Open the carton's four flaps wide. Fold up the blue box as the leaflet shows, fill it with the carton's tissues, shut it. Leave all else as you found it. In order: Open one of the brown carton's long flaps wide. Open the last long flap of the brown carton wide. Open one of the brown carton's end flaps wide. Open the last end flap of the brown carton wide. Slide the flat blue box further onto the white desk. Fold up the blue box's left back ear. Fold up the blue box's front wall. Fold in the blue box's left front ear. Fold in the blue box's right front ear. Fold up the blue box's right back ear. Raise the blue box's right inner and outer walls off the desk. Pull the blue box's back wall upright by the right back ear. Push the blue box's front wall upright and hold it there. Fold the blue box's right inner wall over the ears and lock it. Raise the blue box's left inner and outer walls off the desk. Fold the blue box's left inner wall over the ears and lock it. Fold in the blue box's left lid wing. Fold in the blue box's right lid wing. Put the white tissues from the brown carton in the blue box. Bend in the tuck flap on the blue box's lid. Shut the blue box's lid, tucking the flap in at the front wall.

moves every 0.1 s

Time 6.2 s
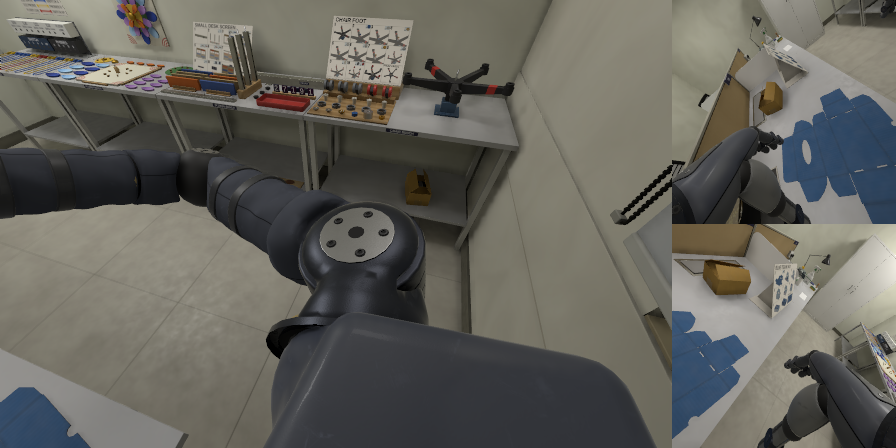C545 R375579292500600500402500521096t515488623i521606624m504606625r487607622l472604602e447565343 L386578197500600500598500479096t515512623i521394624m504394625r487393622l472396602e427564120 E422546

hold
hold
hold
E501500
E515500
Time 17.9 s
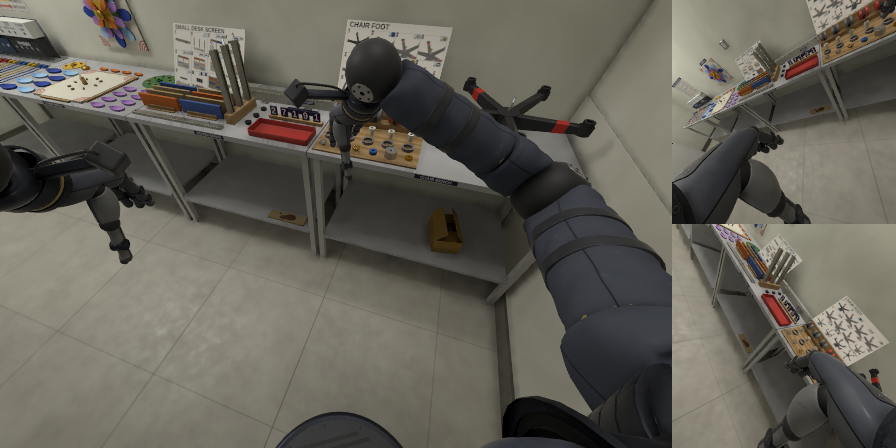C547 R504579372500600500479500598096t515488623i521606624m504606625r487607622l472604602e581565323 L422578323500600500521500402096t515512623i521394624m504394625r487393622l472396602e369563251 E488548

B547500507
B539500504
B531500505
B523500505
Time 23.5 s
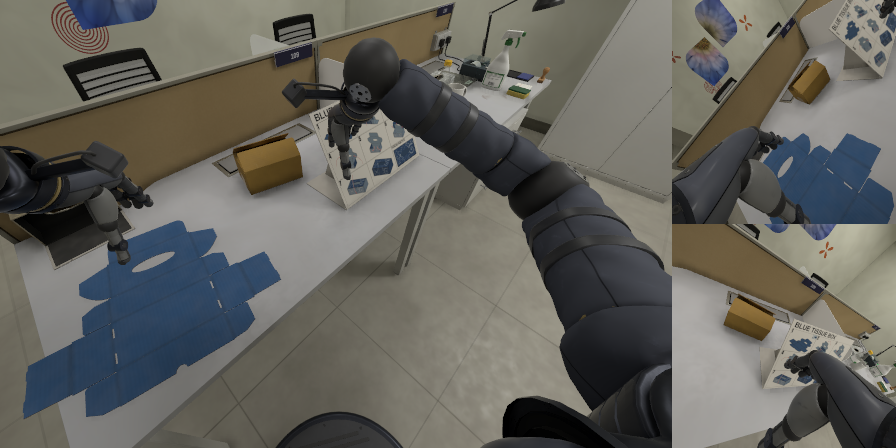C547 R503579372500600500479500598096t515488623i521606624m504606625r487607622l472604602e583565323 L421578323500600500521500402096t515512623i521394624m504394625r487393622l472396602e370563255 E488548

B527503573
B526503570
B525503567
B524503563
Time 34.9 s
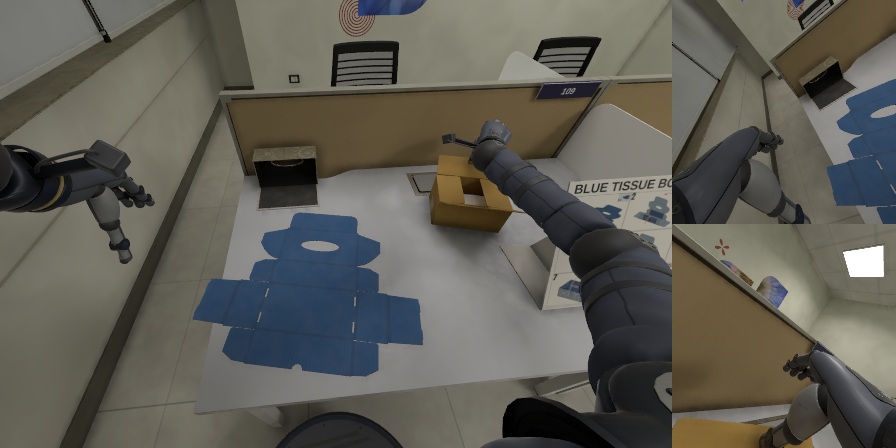C547 R610609432523578558544438565090t515494624i521599625m504599625r488600622l472600605e603582309 L422578323500600500521500402096t515512623i521394624m504394625r487393622l472396602e368563254 E488548

R501499491500500505500
R501498481499500510500
R501496473499499514500
R499496470500499516500
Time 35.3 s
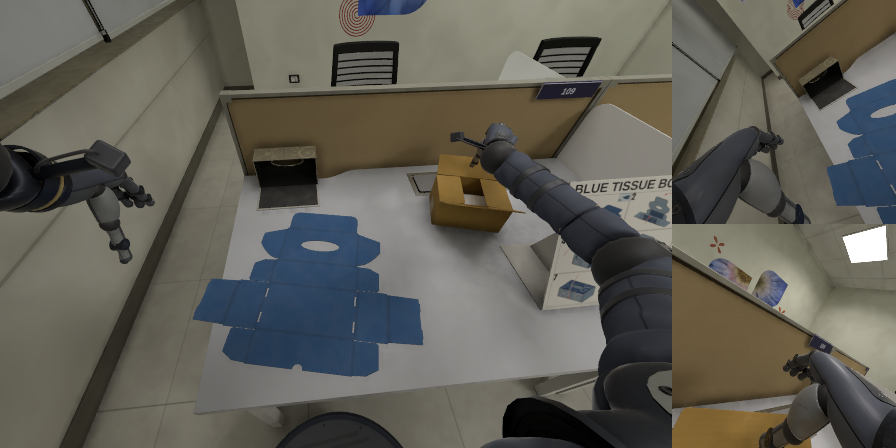C547 R609609425513581558551445566090t515494624i521599625m504599625r488600622l472600605e611581303 L422578323500600500521500402096t515512623i521394624m504394625r487393622l472396602e368563254 E488548

R499496469500499517500
R499497469499499517500
R500498469499499517500
R500500471499499517500e522481476
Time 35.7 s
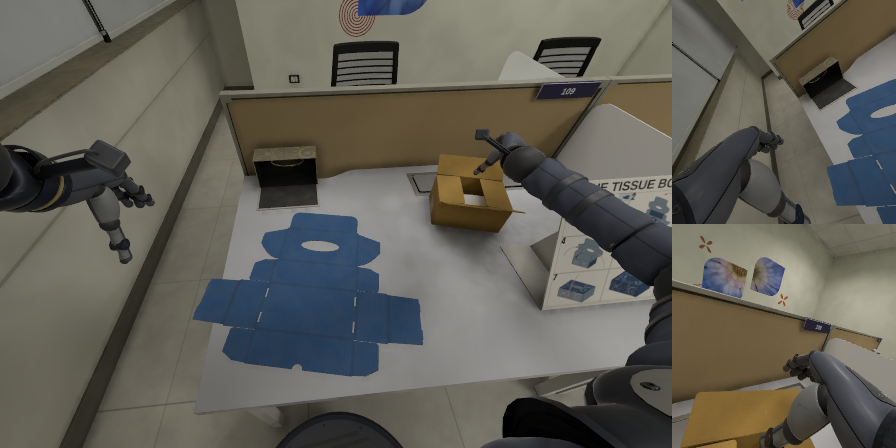C547 R608608412493581558563459566090t515494624i521599625m504599625r488600622l472600605e622577291 L422578323500600500521500402096t515512623i521394624m504394625r487393622l472396602e369563254 E488548

R499509479499499513500
R499521489499500509500
R498529499
R498530505
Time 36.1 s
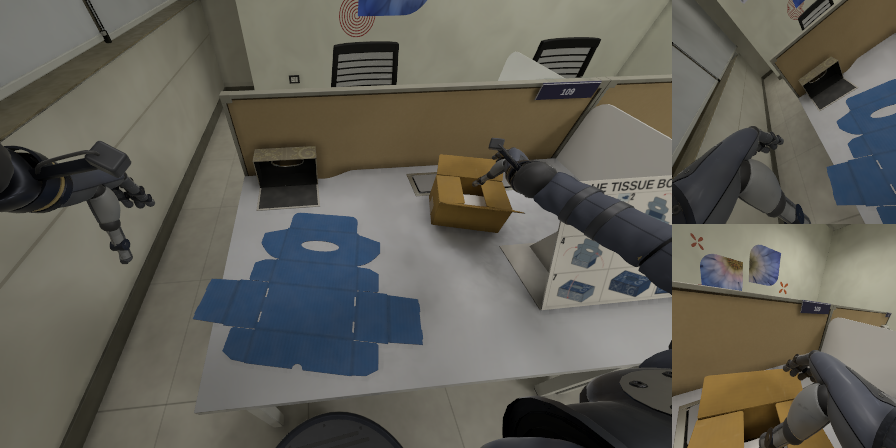C547 R608615407481580557568468567090t515494624i521599625m504599625r488600622l472600605e625576286 L422578323500600500521500402096t515512623i521394624m504394625r487393622l472396602e368563254 E488548

R498530506
R496527505
R487514505
R480501504
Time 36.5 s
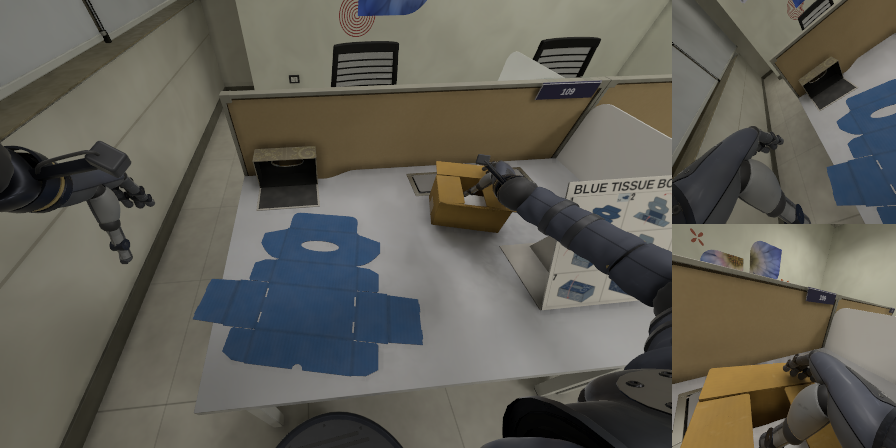C547 R605625409481580557568469567090t515494624i521599625m504599625r488601621l472600605e621582289 L422578323500600500521500402096t515512623i521394624m504394625r487393622l472396602e368563254 E488548

R484490503
R493484501
R496478501e504489502
R492475501
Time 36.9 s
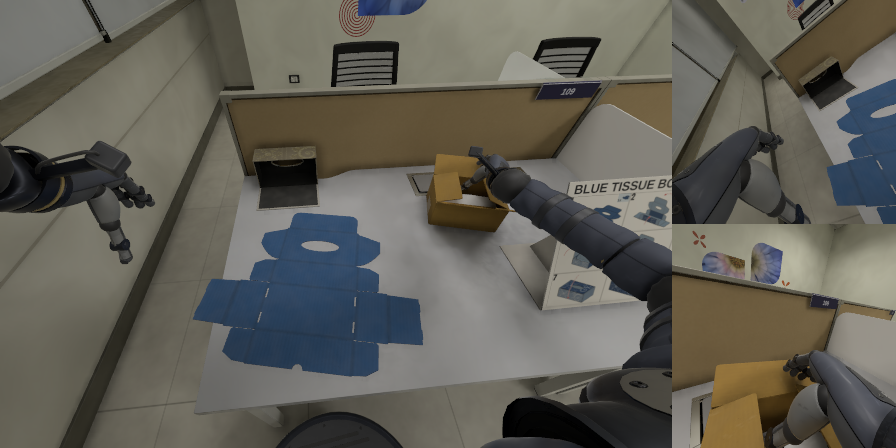C547 R600619410481580557568468567090t515494624i521599625m504599625r488600622l472600605e620581290 L422578323500600500521500402096t515512623i521394624m504394625r488393622l472396602e368563254 E488548

R484474503500500499500
R477476504499500497500
R470481506498499491500
R466486507498500486500
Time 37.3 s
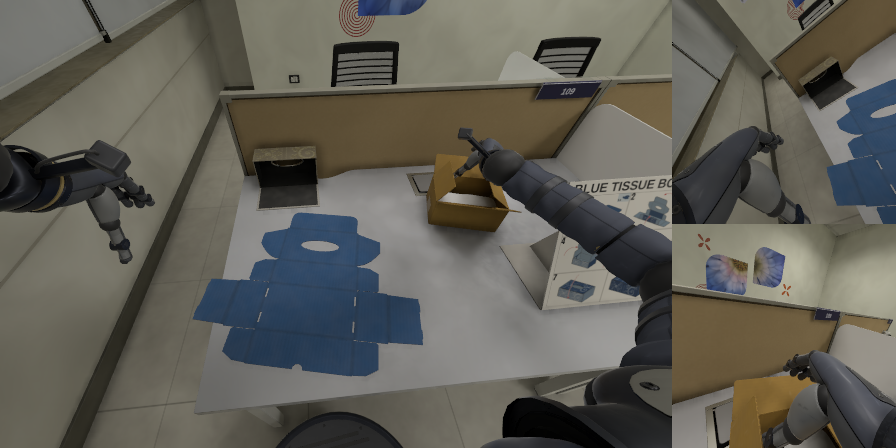C547 R591609411486582556565465567090t515494624i521599625m504599625r488600622l472600605e618580295 L422578323500600500521500402096t515512623i521394624m504394625r488393622l472396602e368563254 E488548

R463494507497500485500
R463500507497500484500
R466509506497500484500e473508522
R471517505498500484500
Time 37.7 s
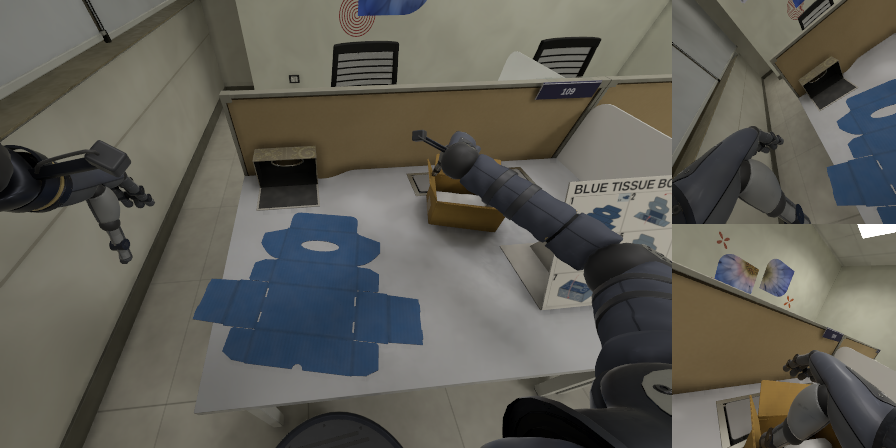C547 R577609414506585552556454569090t515494624i521599625m504599625r488600622l472600605e607584305 L422578323500600500521500402096t515512623i521394624m504394625r487393622l472396602e369563254 E488548

R478523504498500487500
R484525503498500490500
R491520501
R497511500
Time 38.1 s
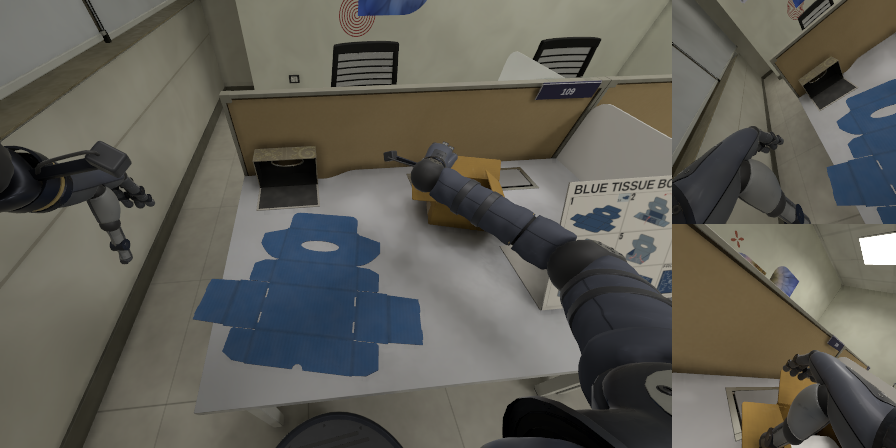C547 R570619415519585550548448570090t515494624i521599625m504599625r488600622l472600605e598589309 L422578323500600500521500402096t515512623i521394624m504394625r487393622l472396602e369563254 E488548

R502496499
R505484499500500502500
R511475498502500507500
R516474497503500512500
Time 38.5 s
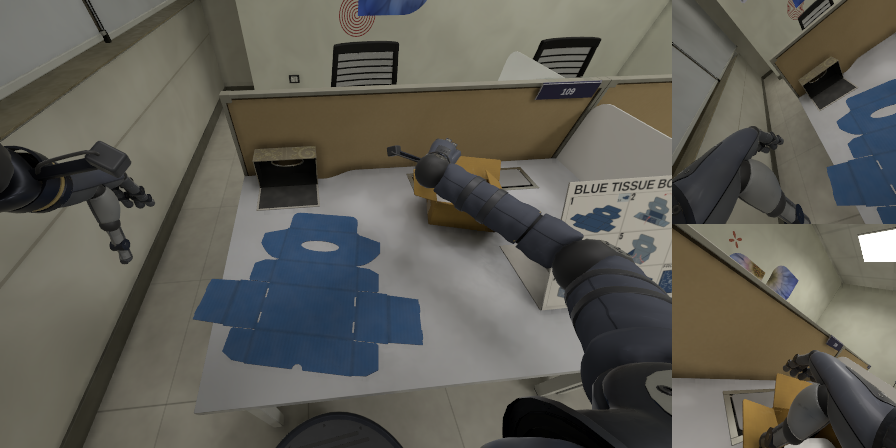C547 R572613415515585551550449570090t515494624i521599625m504599625r488600622l472600605e601587308 L422578323500600500521500402096t515512623i521394624m504394625r487393622l472396602e369563254 E488548

R512483498502500509500
R505493499
R500499500500500501500
Re502496501
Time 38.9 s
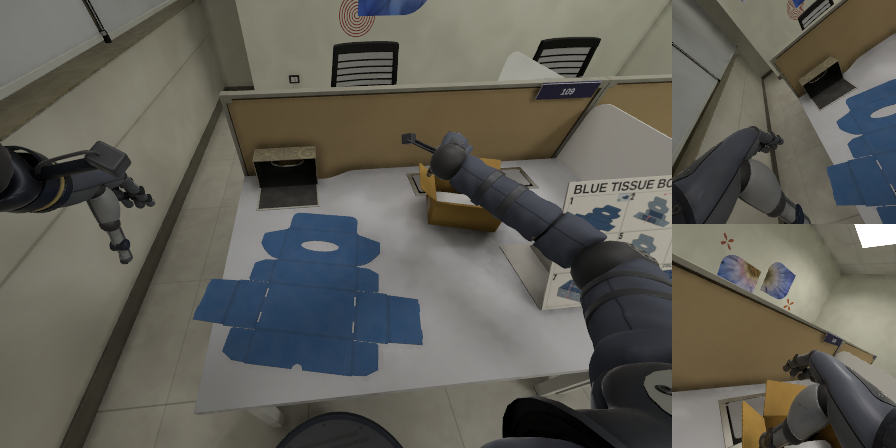C547 R575609414508585552555453569090t515494624i521599625m504599625r488600622l472600605e605585306 L422578323500600500521500402096t515512623i521394624m504394625r487393622l472396602e368563254 E488548

hold
hold
R508499497499505498500
R516497494498511496500
